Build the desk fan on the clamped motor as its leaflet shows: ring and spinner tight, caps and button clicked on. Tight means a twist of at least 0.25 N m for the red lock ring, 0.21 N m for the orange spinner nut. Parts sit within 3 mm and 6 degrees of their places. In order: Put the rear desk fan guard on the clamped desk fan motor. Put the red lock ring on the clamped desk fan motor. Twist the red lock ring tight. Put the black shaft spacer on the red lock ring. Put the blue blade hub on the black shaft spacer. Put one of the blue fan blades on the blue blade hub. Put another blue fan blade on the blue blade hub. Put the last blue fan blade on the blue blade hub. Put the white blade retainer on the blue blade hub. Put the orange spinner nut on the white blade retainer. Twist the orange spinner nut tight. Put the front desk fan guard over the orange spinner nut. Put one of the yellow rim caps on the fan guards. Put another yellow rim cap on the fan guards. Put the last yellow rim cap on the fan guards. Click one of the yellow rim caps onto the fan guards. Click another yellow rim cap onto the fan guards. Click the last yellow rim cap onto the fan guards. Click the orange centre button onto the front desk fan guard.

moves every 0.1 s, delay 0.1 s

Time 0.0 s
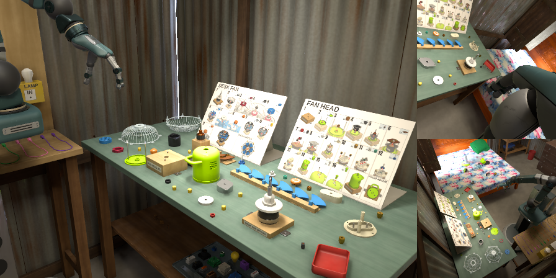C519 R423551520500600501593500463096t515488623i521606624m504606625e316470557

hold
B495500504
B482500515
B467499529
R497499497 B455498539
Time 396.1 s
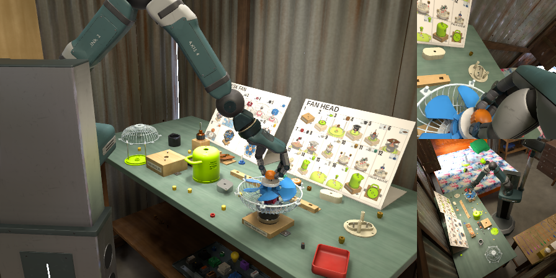C519 R544610492503599512597500477019t515529624i522561625m504563625e459489492

R499502500
hold
hold
hold
Rt501506499i499496499m500497499
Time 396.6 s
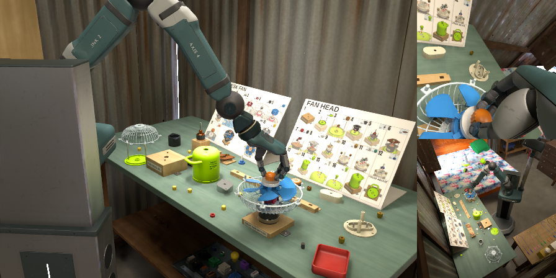C519 R544611492503599512597500477018t515529624i522562625m504563625e459489492

Rt500499500i500499500m500499500
Rt500498500i500502500m500502500
Rt500496500i500504500m500504500
Rt500490500i500512500m500511500
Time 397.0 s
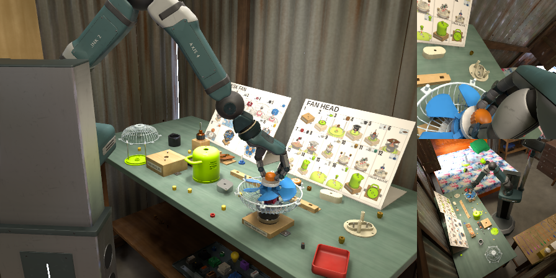C519 R543611492503599512597500477024t515526624i522564626m504566626e459489492

R500500500t500479500i500525499m501519499
Rt500470500i500532500m500530500
Rt500473499i499528499m500527501
Rt500481498m500522499
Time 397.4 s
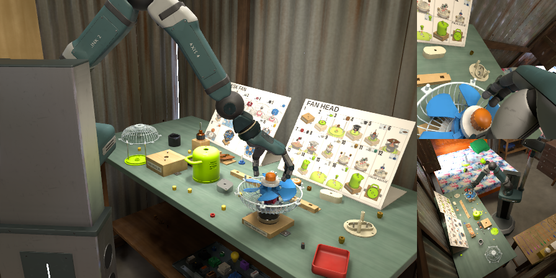C519 R543611492503599512597500477084t515497625i522597626m504595626e460489492

Rt500490498i499508499m500511499
Ri500504499
hold
hold
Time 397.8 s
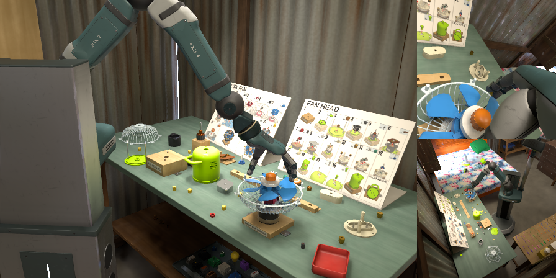C519 R543611492503599512597500477096t515487623i521604625m504606625e460489492

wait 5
R499500500
hold
hold
hold
Rm500515496
Rm500518494
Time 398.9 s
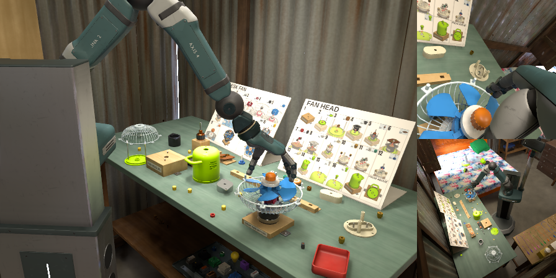C519 R543611492503599512597500477096t515487623i521604625m504609625e459489492

Rm501518494
Rm501517492
Rm500516491
Rm500514492
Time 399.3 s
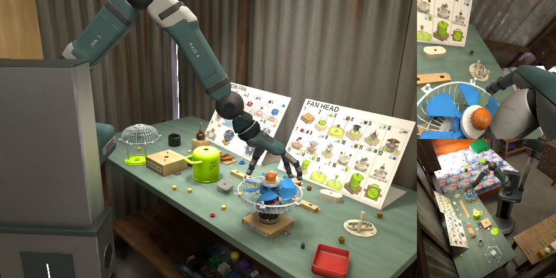C519 R543611492503599512597500477096t515487623i521604625m505634615e459489492

Rm500509494
Rm500506496
Rm500505497
Rm500504498
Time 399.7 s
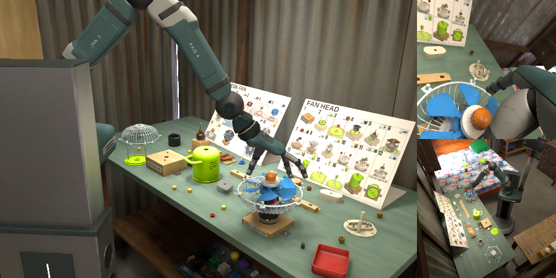C519 R543611492503599512597500477096t515487623i521604625m504646608e459489492

Rm500504498
Rm500504497
R499500500m500504496
R495500500498498500500m500504496
R491500499496495500500m500503497
R485501498494492501500
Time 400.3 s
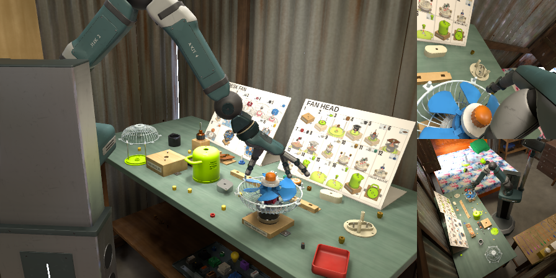C519 R541611492503600510598499480096t515487623i521604625m504652603e459489492

R481502498493491502500m500502499
R484502498494492501500
R488501498495494501500
R488501495
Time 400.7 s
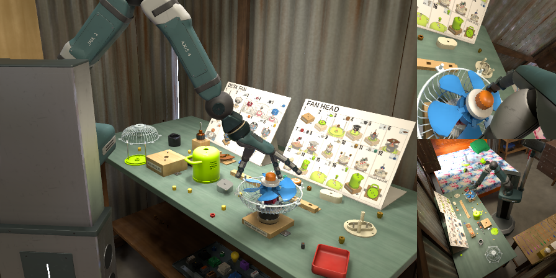C519 R534612490501600501600500492096t515487623i521605625m504654602e456486492

R486501491499501501500
R484501491500503500500
R483500494
R483501500
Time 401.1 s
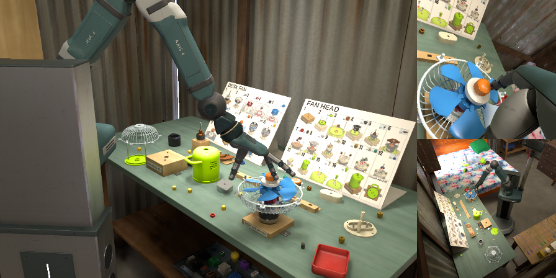C519 R529612487501600500599499490096t515487623i520610623m504654602e453484491

R485501506500499501500
R490500510500498501500
R495500512500497501500
R500500513500497500500
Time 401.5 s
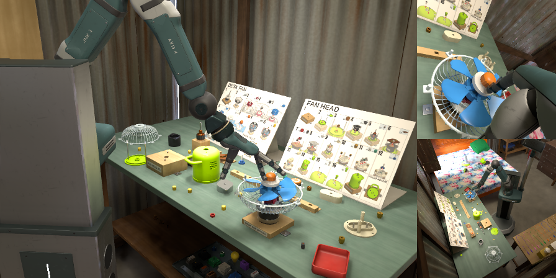C519 R524612490500600500600500492096t515487623i521604625m504654602e451483492

R505500513500497500500
R510500510
R513500506500499500500
R515500501
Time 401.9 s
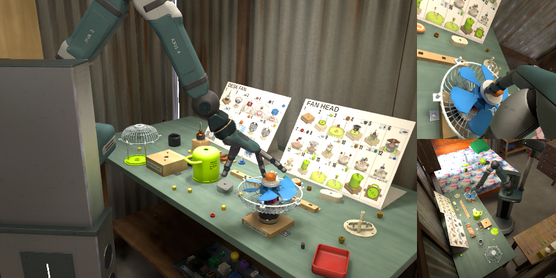C519 R527612494500600500600500496096t515487623i522600626m504654602e453484494

R515500496500501500500
R511500490500502500500
R507499486500503499500
R501499483500504499500
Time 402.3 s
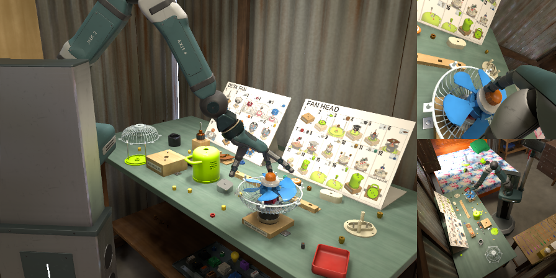C519 R532612493500600500600500495096t515487623i527605625m504654602e455486493

R495500482501504500500
R488500484501504501500
R484501489
R482502496
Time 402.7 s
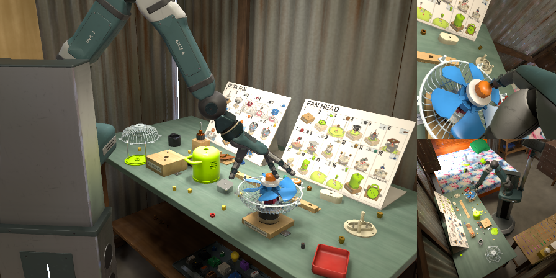C519 R529612487500600500600500490096t515487623i520613621m504654602e453484491

R483502503
R489501509500498500500
R494500513500497500500
R499500513500497500500
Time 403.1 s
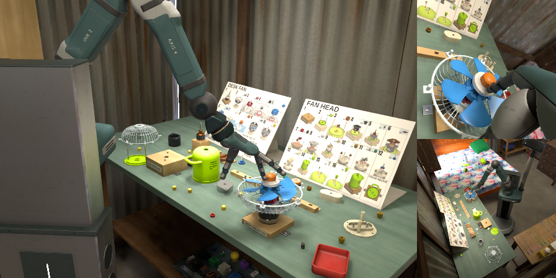C519 R524612490500600500600500492096t515487623i521604625m504654602e451483492

R505500512500497500500
R510500509500497500500
R513500506
R515500501500500500500
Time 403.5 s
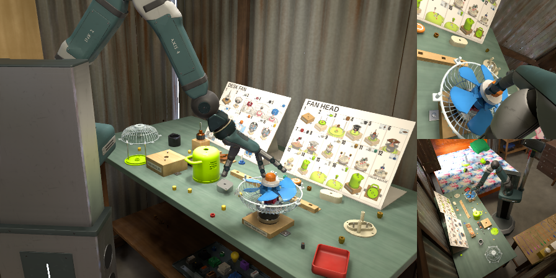C519 R526612494500600500600500495096t515488623i521600626m504654602e452484494

R515500496
R511500490500502500500
R507500486500503500500
R502500483500504500500
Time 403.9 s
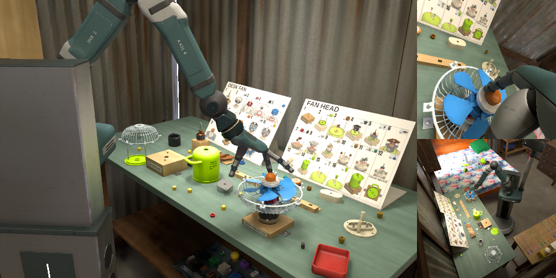C519 R532612493500600499600500495096t515488623i527605625m504654602e455486493

R495500481501505500500
R488500484
R483501490
R482501497
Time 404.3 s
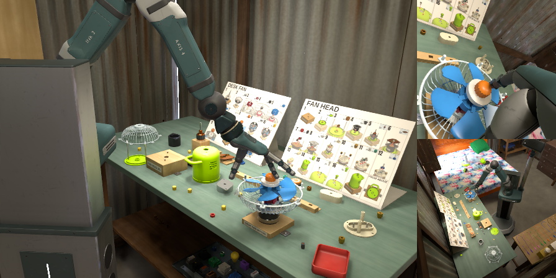C519 R529612488501600500600499490096t515487623i520613621m504654602e453484491

R484501503
R489501508500498501500
R494501512500497500500
R499500514500497500500
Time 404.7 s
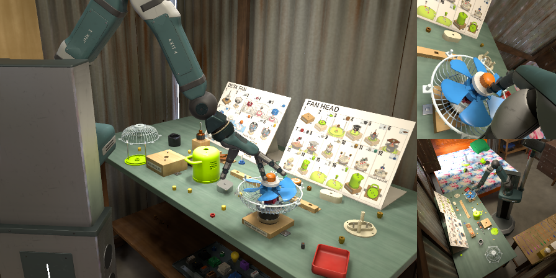C519 R524612490500600500600500492096t515487623i520604625m504654602e451483492

R503500512500497500500
R504500507
R502500503
hold
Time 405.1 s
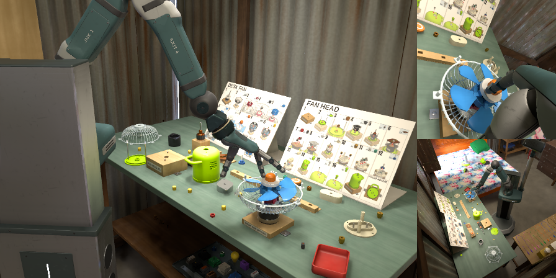C519 R525612493500600500600500495096t515488623i521602625m504654602e452483494

hold
R506500502500499500500
R512500503
R514500500
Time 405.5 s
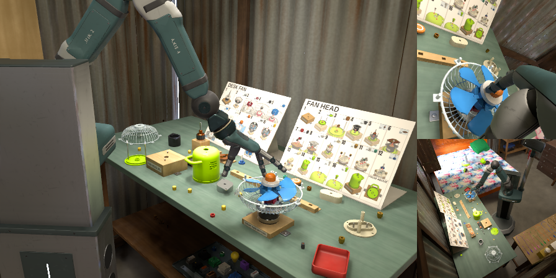C519 R527612494500600500600500496096t515488623i522601626m504654602e453484494

R514500495500501500500
R511500490500502500500
R507499486500503500500
R501499483500504500500
